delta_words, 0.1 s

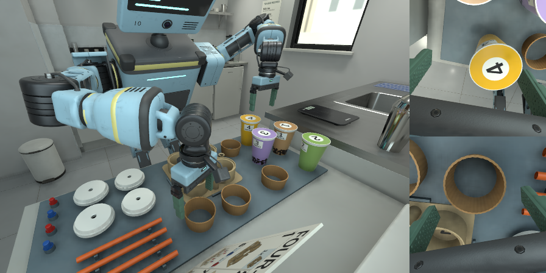R -20 361 335, 0 100 0, -61 0 -79, 104. L 246 253 746, 1 100 -1, -84 0 -54, 110. Base. Camera 446, 0 48 88, 100 -1 0

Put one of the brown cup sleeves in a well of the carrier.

R right 5 down 10 near 2 tipaway 0 L right 0 B500500500
